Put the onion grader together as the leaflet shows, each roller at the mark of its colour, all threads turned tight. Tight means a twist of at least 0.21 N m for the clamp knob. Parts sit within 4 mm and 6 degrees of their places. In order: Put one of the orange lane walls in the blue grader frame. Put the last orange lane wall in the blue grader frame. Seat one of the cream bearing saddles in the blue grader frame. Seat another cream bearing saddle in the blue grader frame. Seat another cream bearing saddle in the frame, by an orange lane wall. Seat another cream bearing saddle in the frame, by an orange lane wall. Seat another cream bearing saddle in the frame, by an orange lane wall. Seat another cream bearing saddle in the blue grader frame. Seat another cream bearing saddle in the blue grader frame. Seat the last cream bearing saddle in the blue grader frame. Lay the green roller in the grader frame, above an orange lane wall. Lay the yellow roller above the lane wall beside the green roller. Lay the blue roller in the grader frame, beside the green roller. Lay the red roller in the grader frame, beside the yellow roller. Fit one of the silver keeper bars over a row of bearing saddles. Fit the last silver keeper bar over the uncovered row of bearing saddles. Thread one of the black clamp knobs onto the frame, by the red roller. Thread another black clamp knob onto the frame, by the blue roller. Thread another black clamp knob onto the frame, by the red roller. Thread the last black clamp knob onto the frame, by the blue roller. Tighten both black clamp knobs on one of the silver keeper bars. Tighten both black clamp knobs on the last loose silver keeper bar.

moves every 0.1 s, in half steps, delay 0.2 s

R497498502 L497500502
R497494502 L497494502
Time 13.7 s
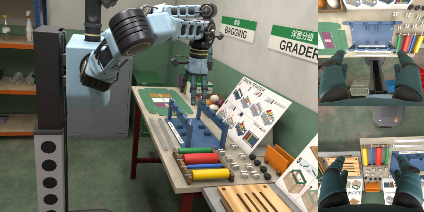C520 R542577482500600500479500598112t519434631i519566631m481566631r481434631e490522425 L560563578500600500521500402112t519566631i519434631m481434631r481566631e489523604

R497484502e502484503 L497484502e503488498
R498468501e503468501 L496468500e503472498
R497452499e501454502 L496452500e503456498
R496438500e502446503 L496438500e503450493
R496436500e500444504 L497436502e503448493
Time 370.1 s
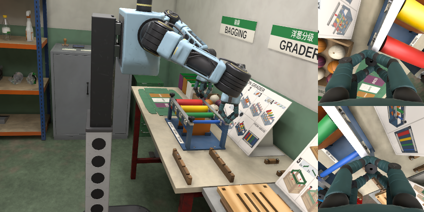C520 R593620543501600500595500468000t520494630i519503630m481509632r481501627e569557470 L575619621500600500418499442000t521497626i519490632m481502626r481510632e520528660

L497498499500500500500
hold
Rt499519489r500518486 Lt498491494m500518487r500468479
Rt499518489i500475481m500470479 Li500533478m500517487r500469479
R497496499500510500500i500475482 Lt499493494i500531479m500516488r500470480
R497496499500544500500i500474482r500518487 Lt499501498i500520487m500505494r500481488
R497496499500572500500 Lt499516503i500500497m500487502r500500497
R497496499498566501500t499519490m500469480 Lt499525505i500487500m500475505r500513500
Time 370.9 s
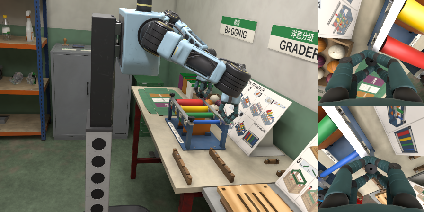C520 R593620543501600501594500465000t520493630i519503629m481509631r481501626e569557470 L575619621500600499419499442000t520498625i519490632m481502625r481510632e519528660

Ri500474482r500519488 Lt499528506i500483502m500472507r500514501
Rr500518488 Lt499528506m500470508r500511501
Lt499513503i500494501m500484504r500505501
Rt499520489 Lt499500501i500499500m500497501r500501500
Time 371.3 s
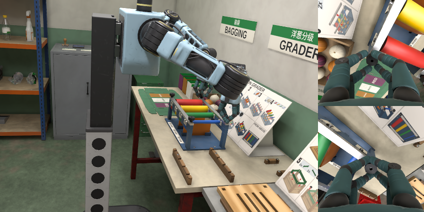C520 R593620543500600500579500438000t520493630i519502629m481510632r481502626e568558470 L575619621499600499419499442025t520521630i519480632m481483629r481520632e519528660

Lt499495500i500502499m500504500r500499500
Lt500494499
R497496499500504500500t499517491i500478485m500471482r500515490 Li500502499m500504499r500498499
Rt499506496i500493494m500486491r500501498 Lm500503500
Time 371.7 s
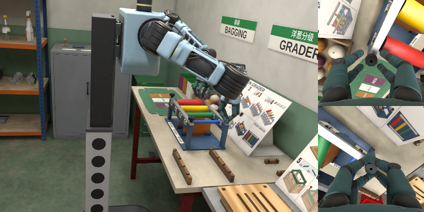C520 R593620543500600500578500438000t520493630i519502629m481510632r481502626e568558470 L575619621500600499418499442030t519524631i519477632m481476631r481523632e519528660

Rt499492500i500511500m500503498r500484504 Lt500498501i500501500
Rt499488501i500518502m500510499r500478505 Li500501500
Ri500521503m500508500r500474506
Ri500523504r500471507 Li500501500m500501500r500499500
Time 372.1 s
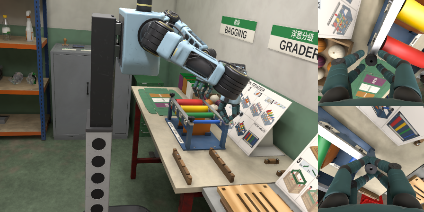C520 R593620543500600500578500437001t519486630i519503627m481514631r481500625e568559470 L575619621500600499418499442026t519521631i519479631m481479631r481521631e519528660

Ri500523503r500470506
Ri500506501r500489502
Ri500498500r500502500
Ri500494500r500508499
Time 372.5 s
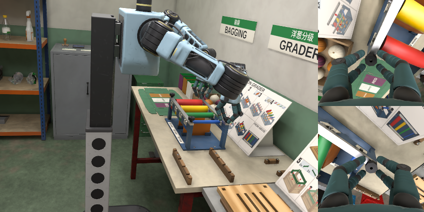C520 R593619543500600500577500437028t519481631i519525631m481519631r481473632e568558470 L575619621500600499418499442025t519521631i519479631m481480631r481520631e520528660

hold
hold
Rr500502500
hold
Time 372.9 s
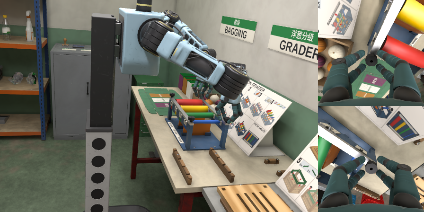C520 R593619543500600500577500436023t519481631i519520631m481519631r481479631e568558470 L575619621500600499418499442025t519521631i519479631m481480631r481520631e520528660

R499484498 L499488498500502500500
R497458499 L498468497502504499500
R497436499 L497450495
R497430499 L495444496
R498442497 L496454498
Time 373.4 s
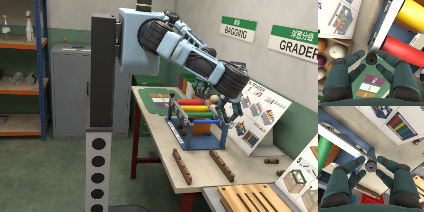C520 R593616543500600500577500436023t519481631i519520631m481519631r481480631e569557470 L575616621500600500418500443025t519521631i519479631m481480631r481520631e518526661

R499464498
R499484498 L499488498
hold
hold
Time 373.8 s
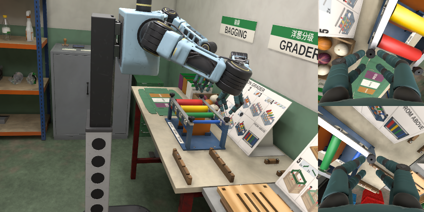C520 R593607543500600500577500436023t519481631i519520631m481519631r481480631e570554469 L575609621500600500417500444025t519521631i519479631m481480631r481520631e517524661

hold
B499500500
B490500500
B475500500
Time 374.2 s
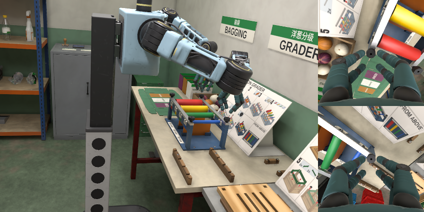C520 R593607543500600500577500436023t519481631i519520631m481519631r481480631e570554469 L575609621500600500417500444025t519521631i519479631m481480631r481520631e517524661

B462500500
B457500500
B461500501
B474500501
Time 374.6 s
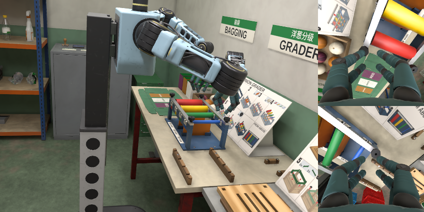C520 R582607540500600500577500436023t519481631i519520631m481519631r481480631e556554466 L564609618500600500417500444025t519521631i519479631m481480631r481520631e503524659

hold
hold
hold
hold
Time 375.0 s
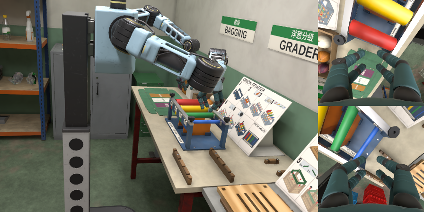C520 R571606538501600500577499437023t519481631i519520631m481519631r481480631e550554466 L553609616501600500418501443025t519521631i519479631m481480631r481520631e497524657

hold
hold
hold
hold
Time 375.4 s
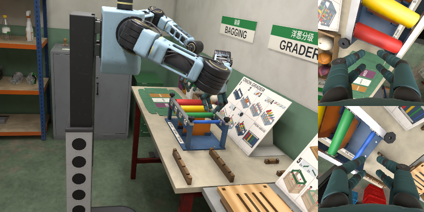C520 R573607539500600500577500437023t519481631i519520631m481519631r481480631e550554465 L555609616500600500417500443025t519521631i519479631m481480631r481520631e496524657

hold
hold
hold
hold
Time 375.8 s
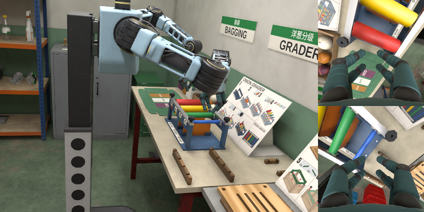C520 R573607539500600500577500437023t519481631i519520631m481519631r481480631e550554465 L555609617500600500418500443025t519521631i519479631m481480631r481520631e497524657

R493490497500474500500t500501500i500498500m500498500r500502500 L493490497500476500500t500498499i500503499m500502499r500498499
R491484496500448500500t500506498i500490497m500490497r500510497 L491482496500450500500t500493498i500510497m500509498r500491498
R488482496500420500500t500502499i500496499m500496499r500504499 L488480496500424500500t500497499i500505499m500504499r500496499
R483484496500404500500t500507498i500489496m500489496r500511496 L482482495500406500500t500492497i500512496m500511496r500489496
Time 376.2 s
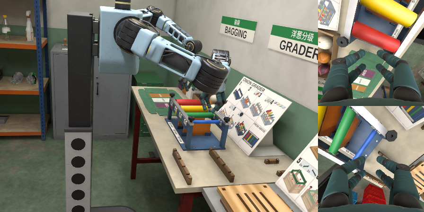C520 R573606538500600500581500442022t519481631i519519631m481519631r481481631e550554465 L554609616500600500421500438023t519520631i519481631m481481631r481519631e496524657

R482488495500396500500t500498501i500503501m500504501r500497501 L480486494500398500500t500502501i500497501m500498501r500503501
R482492495500392500500i500504502 L480490494500394500500e492492503
R482494495500390500500e503482493 L480492494500392500500t500504502
R482496495500390500500 L481494493500390500500
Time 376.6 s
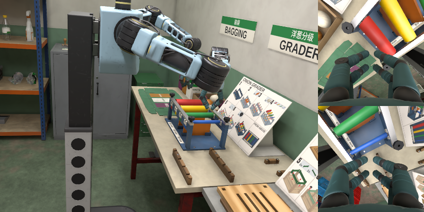C520 R570604538500600500600500492012t519485630i519513629m481513629r481487629e550552464 L552606616500600500463500407011t519515630i519487629m481487629r481513629e494524658

R481498493500390500500m500501501 L481496493500390500500r500501501
R481498493500390500500 L480498494500392500500
R481498493500390500500 L480498494500392500500
R482498495500390500500 L480498494500392500500
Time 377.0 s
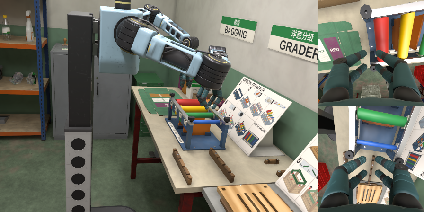C520 R568603537500600500585499552019t519482631i519517631m481518631r481483631e550549462 L549605615500600500524500403019t519518631i519483631m481483631r481518631e492523659

R482500495500390500500 L480498494500390500500e494498502
R482500495498390501500e502486496 L480500491500392500500e496496500
R484502494497390499500 L481500493500392500500
R482502495499388498500 L481500493500392500500
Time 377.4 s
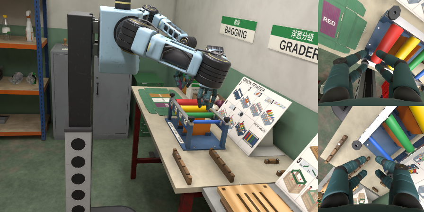C520 R565604537500600501530499595019t519482631i519517631m481517631r481483631e550548461 L546605614500600500581500441019t519518631i519483631m481483631r481518631e490523660

R482502495500388500500 L480500494500390500500
R482502495500390500500 L480502494500390500500
R481502493500390500500 L479504492500392500500e495500503
R481504493500390500500 L480504494500392500500e497498499
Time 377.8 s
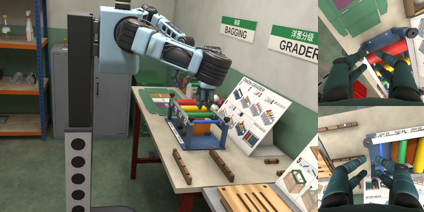C520 R563604536500600500475500597019t519482631i519517631m481517631r481483631e550547460 L543605613501600500600499491019t519518631i519483631m481483631r481518631e488524661

R481504493500390500500e501490497 L480504494500392500500
R482504495500390500500e502490499 L481504493498390501500
R482504495500390500500 L480504494498390501500e490516506
R482506495500390500500 L480506494498392501500e488524508
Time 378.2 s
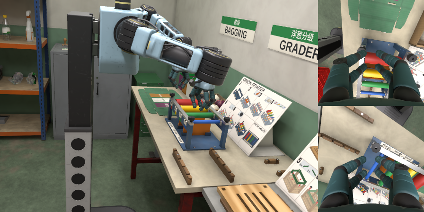C520 R559605535500600501418500557019t519482631i519517631m481517631r481483631e550545459 L540606612501600500582499558019t519518631i519483631m481483631r481518631e487523661

R482506495500390500500 L480508494500392500500
R482506495499390498500 L480510494500392500500
R484506494499390498500 L481512493500392500500
R484508494500388500500 L481514493500396500500
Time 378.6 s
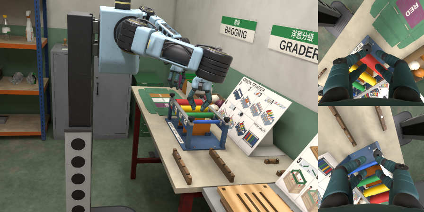C520 R557606534500600500400500498019t519482631i519517631m481517631r481483631e550544458 L536608612500600500533500594019t519518631i519483631m481483631r481518631e485527662

R481510493500388500500 L484520494500410500500
R481512493500390500500 L487524494500430500500
R482512495500392500500e501492497 L491520496500456500500
R482516495500394500500e501494502 L494510499500478500500
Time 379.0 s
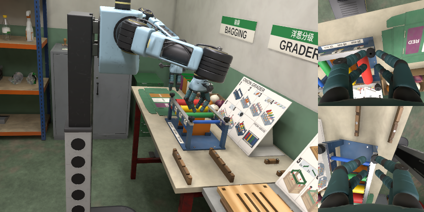C520 R555607534500600500416500445019t519482631i519517631m481517631r481483631e550544457 L534610611500600500485500599019t519518631i519483631m481483631r481518631e485529663

R485520495500408500500e501496502
R488524496500428500500
R493518497500454500500
hold
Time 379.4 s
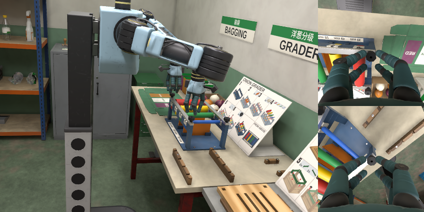C520 R552610533500600500460500409019t519482631i519517631m481517631r481483631e550543458 L534612611500600500471500596019t519518631i519483631m481483631r481518631e485530663

R496504498
hold
hold
hold
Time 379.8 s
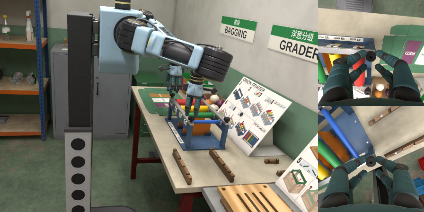C520 R552612533500600500474500404019t519482631i519517631m481517631r481483631e550543458 L534612611500600500471500596019t519518631i519483631m481483631r481518631e485530663

R499510498 L499510498
R499522498 L499522498
R499532498 L500530500
R499532498 L500530500
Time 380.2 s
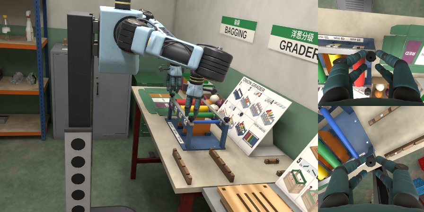C520 R551614533500600500473500404019t519482631i519517631m481517631r481483631e550544458 L534614611500600500471500596019t519518631i519483631m481483631r481518631e485530663

R499522498 L497520499
L497510499
hold
hold
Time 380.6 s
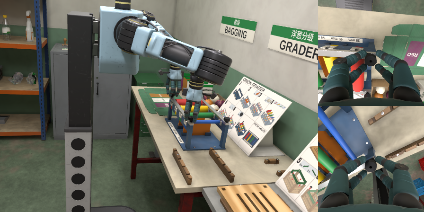C520 R552618533500600500473500404019t519482631i519517631m481517631r481483631e550546458 L534618611500600500471500596019t519518631i519483631m481483631r481518631e486531662

hold
R499498498500504500500t500504501i500495500m500495500r500504501 L499500498500504500500t500495500i500504501m500504501r500494500
R499498498500508500500 L499500498500506500500
R499500498500510500500t500505500i500494500m500495500r500504500 L499498498500508500500t500495500i500504500m500504500r500494500
R499500498500516500500t500506500i500494500m500495500r500505500 L499498498500516500500t500495500i500506500m500506500r500494500
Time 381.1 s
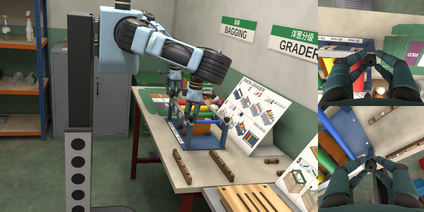C520 R552618533500600500472500404013t519485631i519514631m481515631r481485631e550546458 L534618611500600500473500596013t519514631i519485631m481485631r481514631e486531662

R499500498500552500500t500506500i500494500m500495500r500506500 L499498498500552500500t500495500i500506500m500506500r500494500
R497498499500592500500t500506500i500494500m500495500 L497500499500592500500t500495500r500494500
R497500499500622500500t500500499i500500499m500495500r500503500 L497500499500622500500t500495500i500500499m500506500r500494500e505494497
R496500498500636500500t500506497i500493497m500494497r500506497 L497500499500636500500t500497499i500507498m500506498r500494498
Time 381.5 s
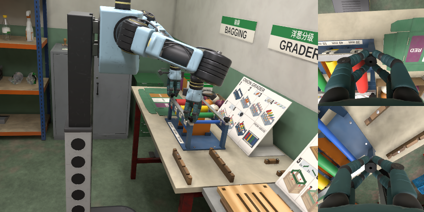C520 R552618533500600500441500419001t519490632i519508632m481510632r481491631e549547458 L534618611500600500506500600001t519508631i519490632m481492631r481508632e486531662

R496500498500640500500t500514494i500481491m500482491r500518491 L496498498502640499500t500489495i500519491m500517491r500482491
R497498499499642498500t500521490i500472483m500473483r500527483e496516500 L496498498502642499500t499483490i500529483m500527483r500472482
R497498499499642498500t500521488i500472481m500472481r500529481 L497498499502642499500t499482489i500531481m500529480r500469479e502506499
R499498498500642500500t499519489m500475483r500524484 L497498499500642500500m500528481
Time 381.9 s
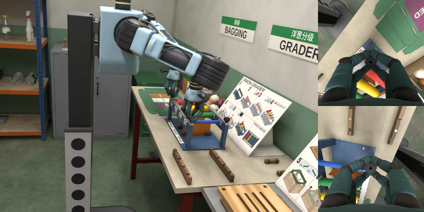C520 R552618533500600500403500475000t519494630i519505630m481503629r481497629e548551457 L534618611500600500568500573000t519502629i519495630m481496630r481505631e487531662

R498498497500642500500r500524484 L497496499500642500500m500525483
R498498497500642500500 L497498499500642500500i500528481e505496497
R498498497500642500500 L497498499500642500500
R498498497500642500500 L497498499502642499500
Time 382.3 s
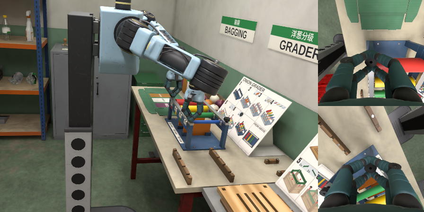C520 R552618533500600500415500553000t520496630i519503629m481503629r481498629e547554457 L534618611500600500600500501000t520501628i519495631m481499629r481505631e487531662

R498498497500642500500e492520498 L497498499502642499500e498504501
R498498497500640500500 L497498499500642500500
R495498496500640500500 L497498499500642500500
R495498496500642500500 L499498498500642500500r500470479
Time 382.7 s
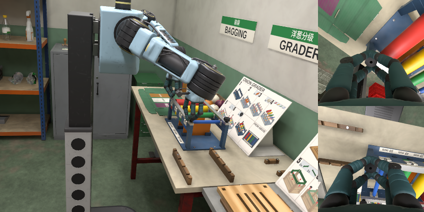C520 R552618533500600500480500598000t520496630i519503629m481503630r481498629e546558457 L534618611500600500569500428000t520501628i519495631m481499629r481505631e487531662

R495498496500642500500e490520499 L499498498500642500500m500524483e505492497
R495498496500642500500 L499498498500642500500
R496498498500642500500m500474482 L497498499500642500500e502506499
R496498498500642500500 L499498498500642500500
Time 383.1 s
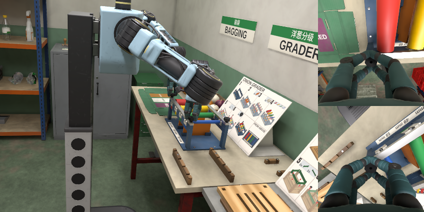C520 R552618533500600500557500582000t520496629i519503629m481504630r481498628e544561457 L534618611500600500496500400000t520501628i519495631m481499629r481505631e487530662

R496498498500642500500 L497498499500642500500
R494498499500642500500 L497498499500642500500
R494498499502642499500 L497498499500642500500e505492497
R494498499502640499500e485524502 L497498499500642500500
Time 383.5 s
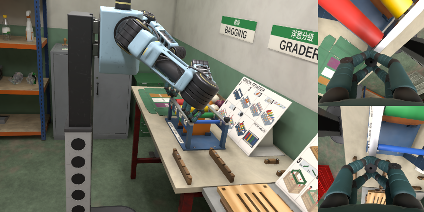C520 R552618533500600500600500505000t520496629i519503629m481504630r481498628e541566457 L534618611500600500418500442000t520501628i519495631m481499629r481505631e487531662

R494498499502640499500 L497498499500642500500e502504499
R494498499500642500500 L497498499500642500500
R494498499500642500500 L497498499500642500500
R496498498500634500500 L497498499500636500500
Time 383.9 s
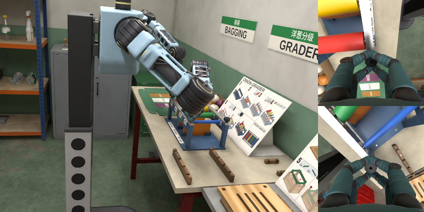C520 R552618533500600500579500439000t520496629i519503629m481504630r481498628e539571458 L534618611500600500400500509000t520501628i519495631m481499629r481505631e487531662

R496498498500596500500 L497498499500598500500
R497498499500554500500i500474482 L497498499500554500500
hold
hold
